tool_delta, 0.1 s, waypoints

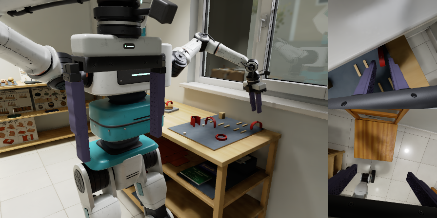R -65 153 341, 0 100 0, -74 0 -67, 128. L 530 344 1196, 26 96 9, 34 0 -94, 32. Base. Camera 472, 0 28 96, 100 -1 0

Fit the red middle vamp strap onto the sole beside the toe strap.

R499501500 L500500504500500501500 B500500500
